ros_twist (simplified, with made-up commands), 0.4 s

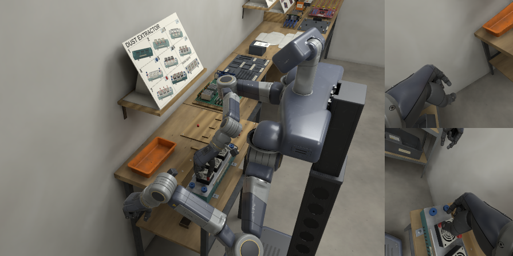R 326 150 108, 0 0 -100, 71 71 0, 12, tips 16 28 125, 15 66 126, 7 43 74, -10 40 66, -21 39 59. L 419 465 153, -1 0 -100, -100 1 1, 11, tips 15 -29 125, 15 -65 126, 7 -44 74, -10 -40 66, -21 -39 60. Base. Camera -69 1030 1064, 36 -72 -59, -90 -45 -1

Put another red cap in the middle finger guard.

right_twist: {linear: {x: 0.006, y: -0.012, z: 0.014}, angular: {x: 0.00, y: 0.00, z: 0.00}}
right_gripper: {position: 0.017}
right_thumb: {thumb_x: -0.001, thumb_y: -0.015, thumb_z: 0.001}
right_index: {index_x: 0.000, index_y: 0.014, index_z: 0.000}
right_middle: {middle_x: 0.000, middle_y: 0.000, middle_z: 0.000}
right_ring: {ring_x: 0.000, ring_y: 0.000, ring_z: 0.000}
right_little: {little_x: 0.000, little_y: 0.000, little_z: 0.000}
left_twist: {linear: {x: 0.000, y: 0.000, z: 0.000}, angular: {x: 0.00, y: 0.00, z: 0.00}}
left_gripper: {position: 0.010}
left_thumb: {thumb_x: 0.000, thumb_y: 0.000, thumb_z: 0.000}
left_index: {index_x: 0.000, index_y: 0.000, index_z: 0.000}
left_middle: {middle_x: 0.000, middle_y: 0.000, middle_z: 0.000}
left_ring: {ring_x: 0.000, ring_y: 0.000, ring_z: 0.000}
left_little: {little_x: 0.000, little_y: 0.000, little_z: 0.000}
cmd_vel: {linear: {x: 0.000, y: 0.000}, angular: {z: 0.000}}
